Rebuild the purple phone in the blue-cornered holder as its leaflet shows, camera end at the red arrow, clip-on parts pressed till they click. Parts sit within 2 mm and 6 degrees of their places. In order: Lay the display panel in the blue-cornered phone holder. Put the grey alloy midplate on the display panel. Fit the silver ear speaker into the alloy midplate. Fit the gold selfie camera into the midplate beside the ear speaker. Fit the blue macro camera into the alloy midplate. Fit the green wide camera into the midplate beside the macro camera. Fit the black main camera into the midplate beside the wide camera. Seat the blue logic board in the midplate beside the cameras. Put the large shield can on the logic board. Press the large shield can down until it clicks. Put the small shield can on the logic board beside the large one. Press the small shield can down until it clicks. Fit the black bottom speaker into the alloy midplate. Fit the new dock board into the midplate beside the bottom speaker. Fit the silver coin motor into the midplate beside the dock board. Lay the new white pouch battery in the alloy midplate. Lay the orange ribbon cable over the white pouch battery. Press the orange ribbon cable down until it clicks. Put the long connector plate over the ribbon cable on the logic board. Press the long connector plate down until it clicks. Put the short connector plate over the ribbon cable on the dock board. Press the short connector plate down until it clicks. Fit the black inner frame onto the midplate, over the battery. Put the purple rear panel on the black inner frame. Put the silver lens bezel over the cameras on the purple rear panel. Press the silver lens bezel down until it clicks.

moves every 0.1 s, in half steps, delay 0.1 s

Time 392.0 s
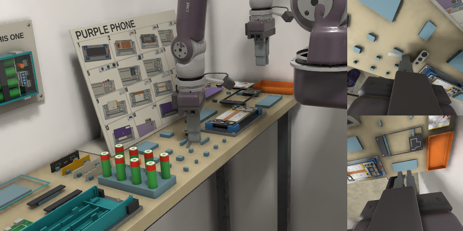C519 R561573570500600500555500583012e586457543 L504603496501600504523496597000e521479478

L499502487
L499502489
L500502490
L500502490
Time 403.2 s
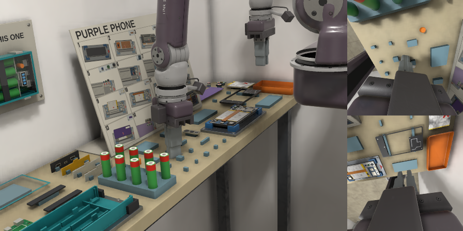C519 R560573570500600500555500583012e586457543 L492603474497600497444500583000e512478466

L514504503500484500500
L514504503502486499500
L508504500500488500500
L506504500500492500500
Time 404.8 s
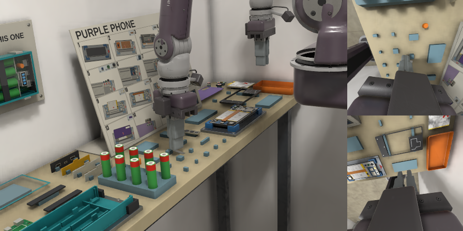C519 R561573570500600500555500583012e587457543 L493599479497600499433498574000e514475468

L495498536504500499500
L498496516504500501500
L501498504
hold
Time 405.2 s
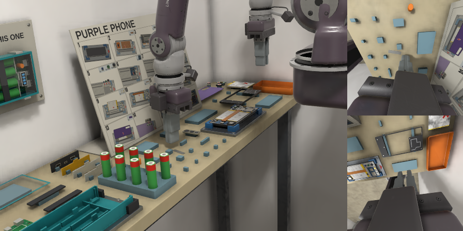C519 R560573570500600500555500583012e587457543 L491599488497600502433497574000e515476471

hold
hold
hold
hold
L500506498
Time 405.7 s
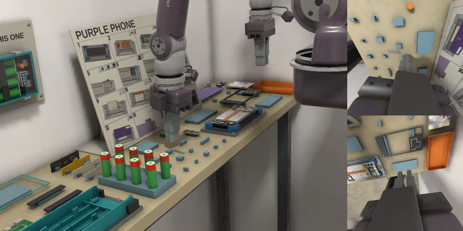C519 R560573570500600500555500583012e587457543 L491599489497600503433496574000e515476471

L500512498
L500514498
L500512500
L500510500
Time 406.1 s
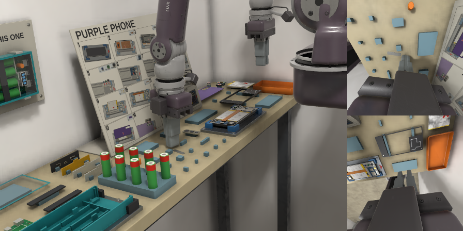C519 R560573570500600500555500583012e587457543 L491602489497600503433496574000e514478472

L500506498
L500502498
hold
L503502497
L504504493
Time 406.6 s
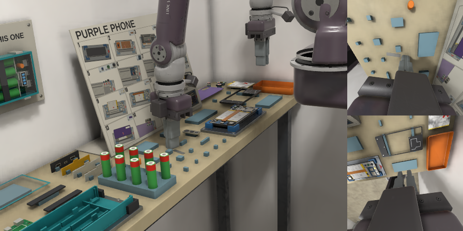C519 R561573570500600500555500583012e587457543 L491603489497600503433496574000e513479472

L506504491500498500500
L509504488498496500500
L510504486499496498500
L510504484499496498500
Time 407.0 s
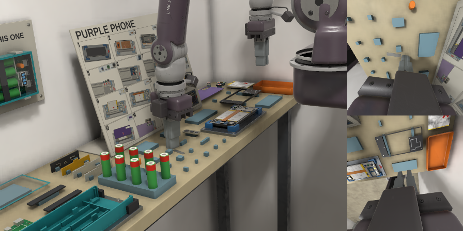C519 R561573570500600500555500583012e587457543 L491603489496600503432495574000e513479472

L510504484498494500500
L507502489500494500500
L506504491500496500500
L509504490500496500500
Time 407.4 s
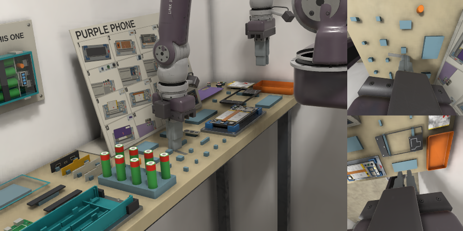C519 R561573570500600500555500583012e587457543 L493603486497600503429496570000e513479471

L509502490500494500500
L507502489500494500500
L507504489500494500500
L506504491500494500500
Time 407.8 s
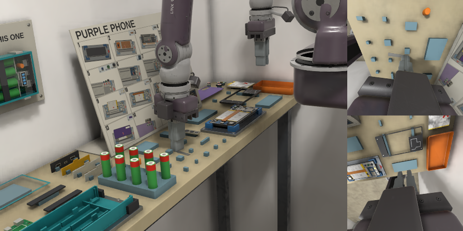C519 R561573570500600500555500583012e586457543 L494603485497600503427496568000e513478471

L506502491498496500500
L508502492498496500500
L508504492500494500500
L509504490500494500500
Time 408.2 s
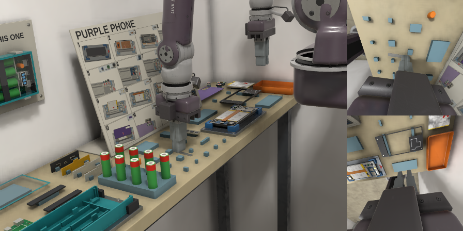C519 R561573570500600500555500583012e586457543 L495603483497600502424496565000e514478471

L509504490500494500500
L506504491500494500500
L506504491
L506504491500498498500
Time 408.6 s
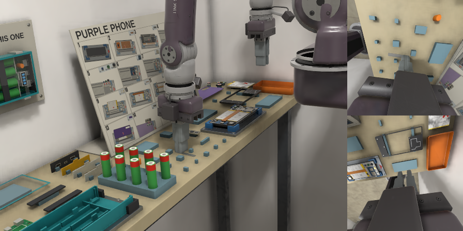C519 R561573570500600500555500583012e586457543 L496603482496600502421496561000e514477470

L505504495500498500500
L503502497
L500502498
L498500500
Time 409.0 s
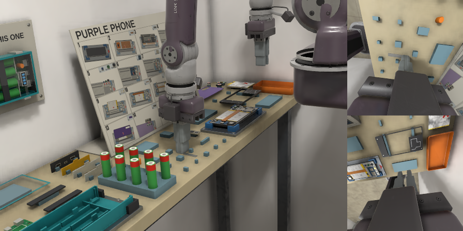C519 R561573570500600500555500583012e586457543 L497603481496600502420496560000e514477470

L498498500
L498496500
L502488499
L502480499
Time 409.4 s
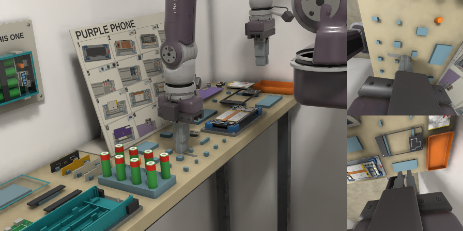C519 R560573570500600500555500583012e586457543 L496603481497600502420496560000e514477470

L500482498
L499488496
L493494488
L488498483
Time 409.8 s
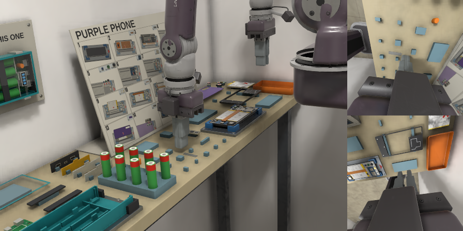C519 R561573570500600500555500583012e587457543 L496599481496600502420496560000e515474469

L489498485
L494498490
hold
hold
